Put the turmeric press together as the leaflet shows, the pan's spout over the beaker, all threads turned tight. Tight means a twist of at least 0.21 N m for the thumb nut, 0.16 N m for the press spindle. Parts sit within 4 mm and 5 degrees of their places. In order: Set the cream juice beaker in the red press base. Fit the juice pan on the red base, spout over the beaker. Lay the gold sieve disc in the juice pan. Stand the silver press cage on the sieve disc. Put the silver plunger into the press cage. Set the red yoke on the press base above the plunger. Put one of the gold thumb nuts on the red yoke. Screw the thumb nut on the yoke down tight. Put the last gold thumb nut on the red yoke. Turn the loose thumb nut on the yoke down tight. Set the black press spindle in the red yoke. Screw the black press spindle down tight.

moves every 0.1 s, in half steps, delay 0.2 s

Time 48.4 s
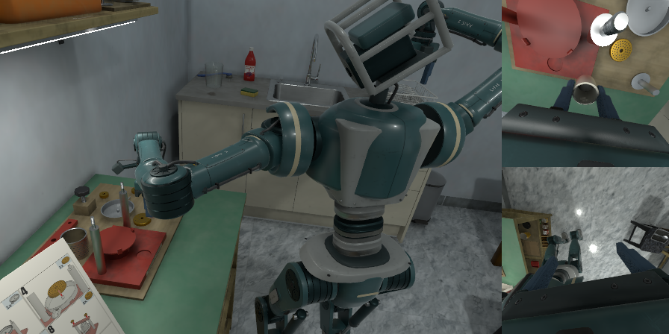C529 R636563519500600499597500524110e687526468 L440651441500600501509499600040e470587373

L493554446500476500500e532510479
L496566470500484500500e512516494
L498554488500492500500e500514502
L498534496
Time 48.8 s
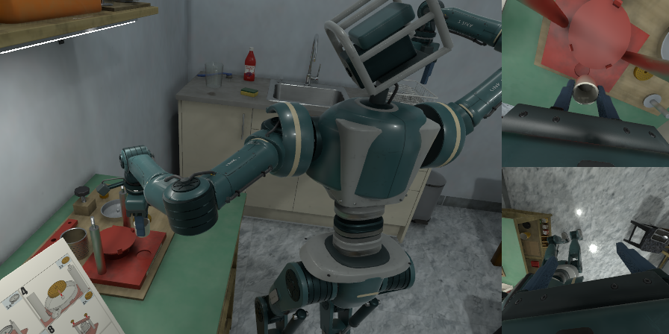C529 R636562519500600499597500524110e687526468 L437654426501600501490500600040e480587365

L500514500
hold
hold
L500500500
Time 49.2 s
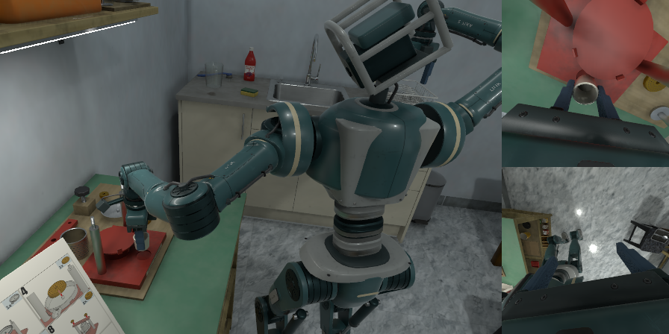C529 R636562519500600499597500524110e687526468 L437664423501600501485499599040e480589365

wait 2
L500504500
L500510500
L500516502
L500522502
L502524500
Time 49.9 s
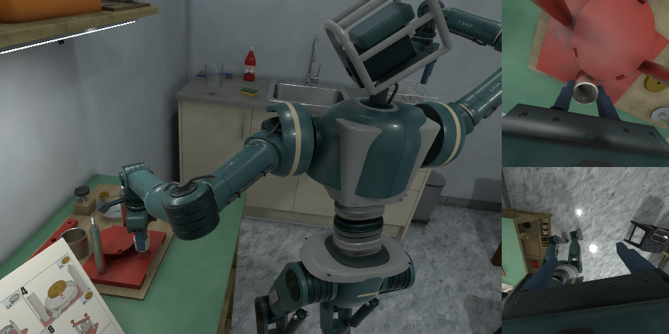C529 R636562519500600499597500524110e687526468 L437665423501600501485499599040e480589365

L502524500
L500522500500500502500e498512504
L500522500
L500516500
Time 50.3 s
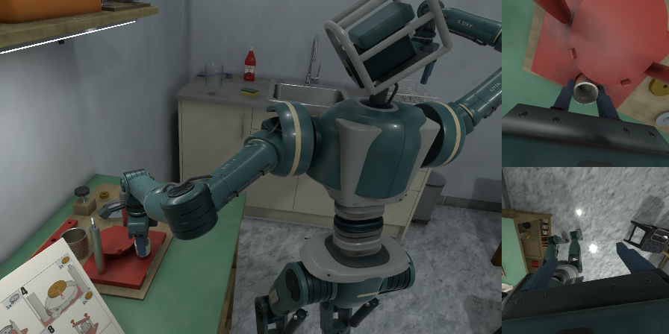C529 R636562519500600499597500524110e687526468 L437670423501600501485499599040e479590366

L500510500
L500504500
hold
hold
